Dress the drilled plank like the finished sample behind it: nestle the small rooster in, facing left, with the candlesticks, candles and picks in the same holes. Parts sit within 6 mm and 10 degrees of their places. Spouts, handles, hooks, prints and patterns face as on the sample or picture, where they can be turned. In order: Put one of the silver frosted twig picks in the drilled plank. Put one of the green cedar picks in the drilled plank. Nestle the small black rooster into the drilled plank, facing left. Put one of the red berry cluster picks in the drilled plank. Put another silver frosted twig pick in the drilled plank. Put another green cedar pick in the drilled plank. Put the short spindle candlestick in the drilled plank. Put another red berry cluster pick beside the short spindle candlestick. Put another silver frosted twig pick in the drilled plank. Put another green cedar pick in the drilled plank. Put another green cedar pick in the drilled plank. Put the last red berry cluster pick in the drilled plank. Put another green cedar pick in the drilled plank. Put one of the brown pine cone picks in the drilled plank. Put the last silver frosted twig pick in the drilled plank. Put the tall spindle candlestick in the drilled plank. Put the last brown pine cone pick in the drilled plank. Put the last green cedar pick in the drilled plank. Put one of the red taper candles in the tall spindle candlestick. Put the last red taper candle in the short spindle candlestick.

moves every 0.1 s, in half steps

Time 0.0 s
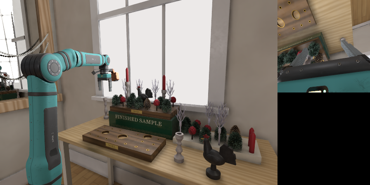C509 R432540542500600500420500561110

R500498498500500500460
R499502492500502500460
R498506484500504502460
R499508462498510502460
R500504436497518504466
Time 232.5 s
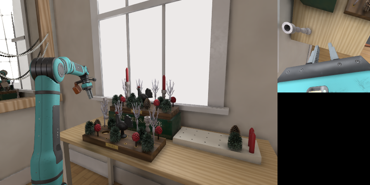C509 R397558567523597499496500400030

R567468604502494529500
R580480597502496529500
R587490588503496525500
R583506573501496520500
R571520558502498514500
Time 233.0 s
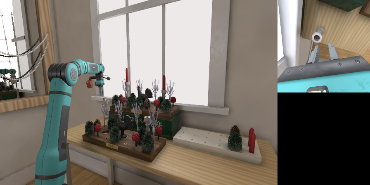C509 R415556587503600500500500400030

R548526536501498510500
R528526520
R511516506
hold
hold
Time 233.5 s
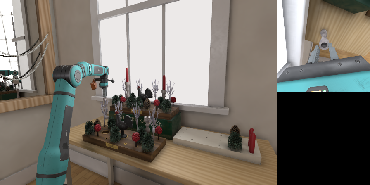C509 R420560591500600500500500400030

hold
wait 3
R501500496500500500526
R501504496
R501508496
R503510496
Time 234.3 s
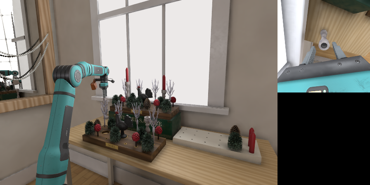C509 R420561591500600500500500400056

R503510496
R501510496
R501510496
R501512496
R501512496
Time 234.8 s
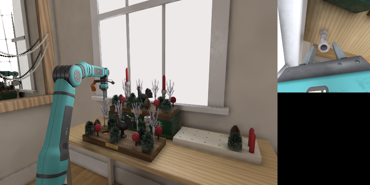C509 R420564591500600500500500400056

R500510498
R500510498
R500510498
R501512496
R501510496
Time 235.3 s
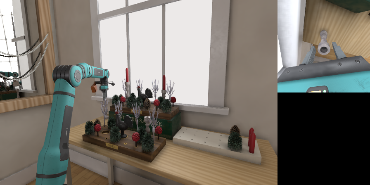C509 R420567591500600500500500400056

R501508496
hold
hold
hold
R500496498
R500496498500500500470
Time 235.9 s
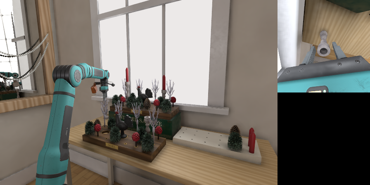C509 R420569591500600500500500400056

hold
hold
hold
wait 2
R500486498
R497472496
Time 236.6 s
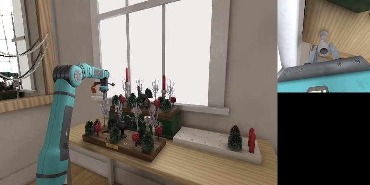C509 R420568591500600499500499400037

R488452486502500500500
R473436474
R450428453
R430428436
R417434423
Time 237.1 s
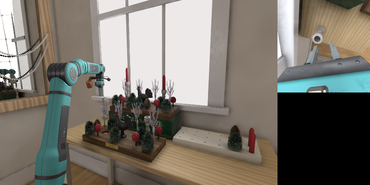C509 R410555583500600501500501400032

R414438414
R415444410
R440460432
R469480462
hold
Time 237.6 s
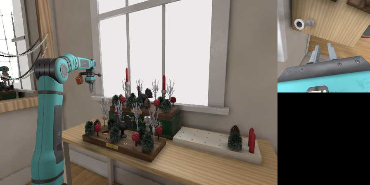C509 R397546568500600501500501400026

hold
hold
R501498496500500500530
R502506498
R504516501
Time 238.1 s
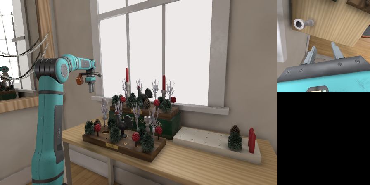C509 R397547569500600500500500400056

R515526510
R527532522
R547526542
R563516559
R574506568
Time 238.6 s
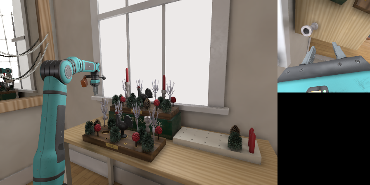C509 R406553577500600500500500400056

R578506569
R563516555
R547528540
R525532521
R513526510
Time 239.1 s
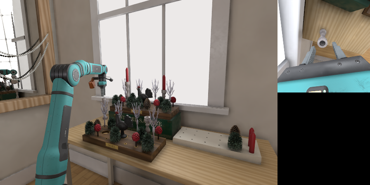C509 R417558588500600500500500400056

R506514501
hold
hold
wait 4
R500500498
R500504498
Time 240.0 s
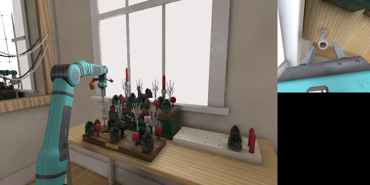C509 R417560588500600500500500400056

R500508498
R500510498
R500510498
R500512498
R500512498
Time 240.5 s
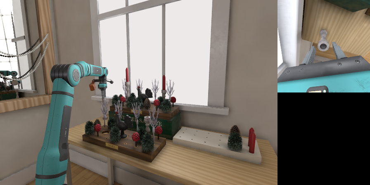C509 R417563588500600500500500400056

R500512498
R500510498
R500510498
R500510498
R500510498
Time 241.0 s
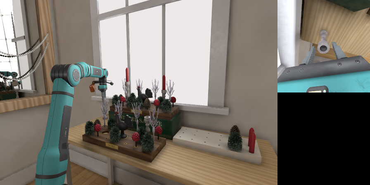C509 R417566588500600500500500400056

R500510498
R501510496
R501510496
hold
hold
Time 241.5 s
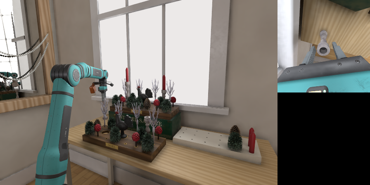C509 R417569588500600500500500400056

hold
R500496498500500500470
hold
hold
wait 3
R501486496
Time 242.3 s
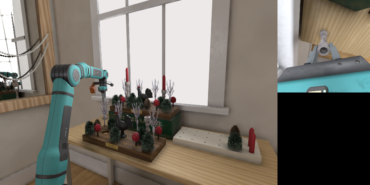C509 R417568588500600500500500400037

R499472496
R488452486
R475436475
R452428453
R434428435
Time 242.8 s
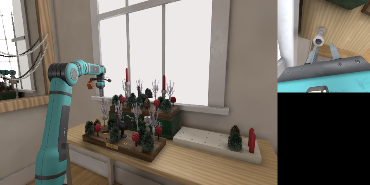C509 R412557584500600500500500400032

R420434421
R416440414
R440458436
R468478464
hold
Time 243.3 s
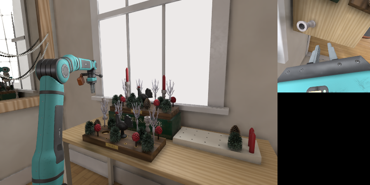C509 R399548570501600500500500400026

hold
hold
hold
hold
R502506498500500500530
R504514501
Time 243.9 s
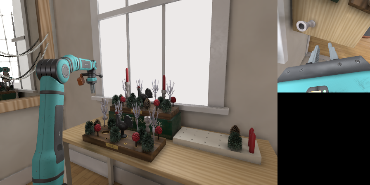C509 R399548570500600500500500400040

R513526508
R524530519
R544524536
R558510550
R569500559
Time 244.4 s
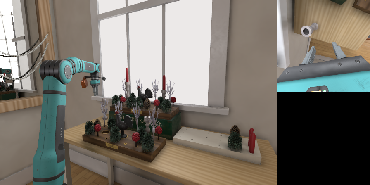C509 R405554576500600500500500400056

R569500559
R558512550
R542524536
R524528519
R513524508
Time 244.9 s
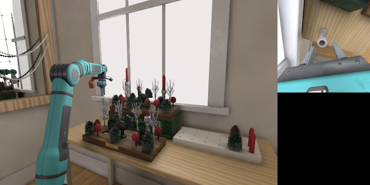C509 R417557587500600500500500400056

R504514501
hold
hold
hold
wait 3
R501500496
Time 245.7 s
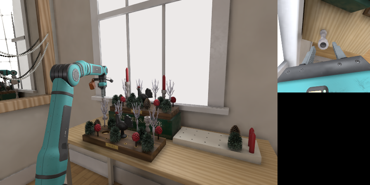C509 R417560587500600500500500400056

R500504498
R500508498
R500510498
R500512498
R500512498
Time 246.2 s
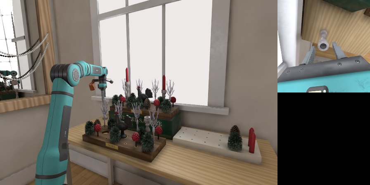C509 R417562588500600500500500400056

R500512498
R500512498
R501510496
R501510496
R500510498
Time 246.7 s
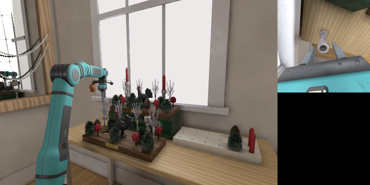C509 R417565587500600500500500400056

R500510498
R500512498
R501512496
R501510496
R500510498
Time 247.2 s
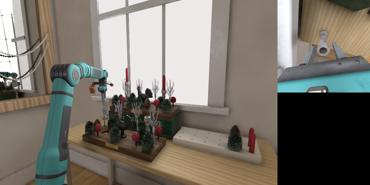C509 R417569587500600500500500400056

R500510498
R500512498
R500510498
R500510498
R501510496
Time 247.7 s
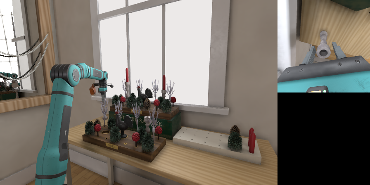C509 R417572588500600500500500400056

R501506496
hold
hold
R500498498500500500470
hold
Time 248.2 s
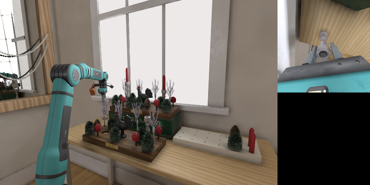C509 R417572588500600500500500400037

hold
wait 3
R500488498
R500476498
R501458496
R501450496
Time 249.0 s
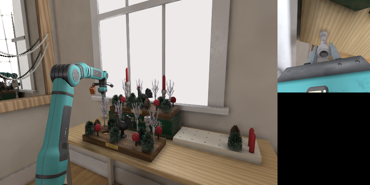C509 R417570588500600499500499400037

R501450496
R500460498
R500476498
hold
hold
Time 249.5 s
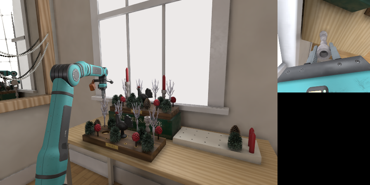C509 R417563588500600500500500400037

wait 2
R501484496
R501470496502500500500
R504446488
R505426478
R510406457
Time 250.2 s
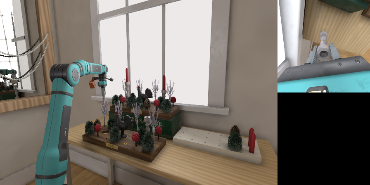C509 R418555586500600500500500400037

R514396437
R519394420
R520398410
R523404404
R523408400
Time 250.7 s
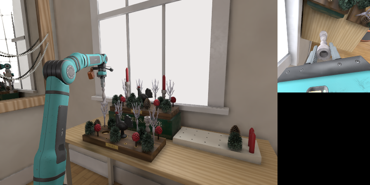C509 R422533570500600501500501400037

R524412396
R524416394
R524422392
R524426390
R525430386
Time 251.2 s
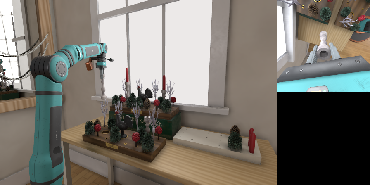C509 R427516547500600501500501400037

R527432383
R528438381
R528444379
R528454377
R529466373
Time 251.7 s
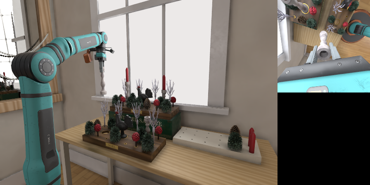C509 R433503521500600501500501400037

R529482371
R529502373
R525528384
R523554400
R516584423
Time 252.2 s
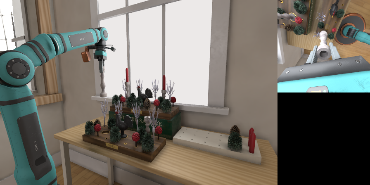C509 R439505495500600501500501400037

R511606445
R506622469
R502628484
R501630494
R501628496
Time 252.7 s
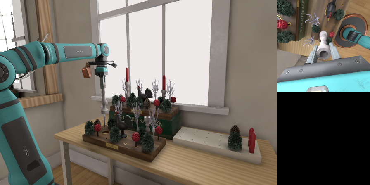C509 R441532488500600500500500400037

R498622498
R498612498
R498594498
R498572498
R498550498
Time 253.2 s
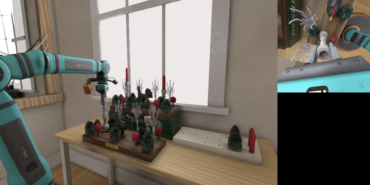C509 R441556488500600500500500400037

R498534500
R500518498
hold
hold
hold
hold
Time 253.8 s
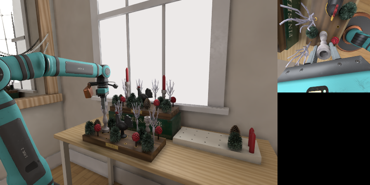C509 R442561488500600500500500400037

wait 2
R498498500
R496500499
R496502499
R498504498
R498506498
R500508498
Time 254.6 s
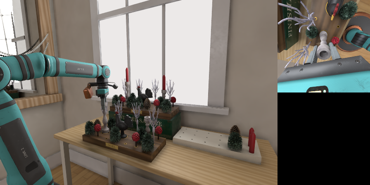C509 R441562488500600500500500400037

R498510500
R500512500
R498512500
R500512498
R498510498
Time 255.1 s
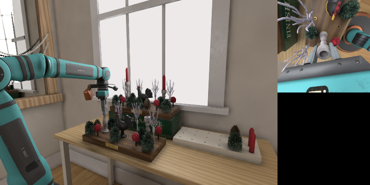C509 R441565488500600500500500400037

hold
hold
hold
R500498498500500500519
hold
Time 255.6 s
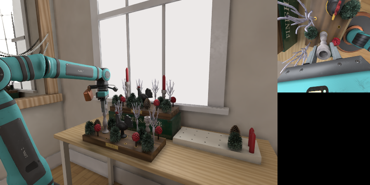C509 R441566488500600500500500400051

hold
hold
hold
hold
hold
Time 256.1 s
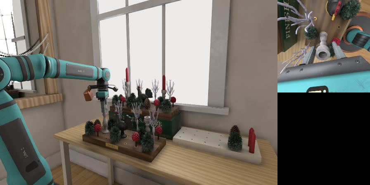C509 R441566488500600500500500400056

R498486498
R498472498
R500448498
R506430499
R525414495
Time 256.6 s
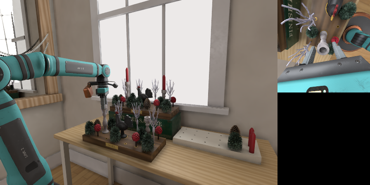C509 R442559488500600500500500400056

R548410490500500498500
R578418486499500496500
R603434483499500494500
R620452479499500494500
R628466478499500492500
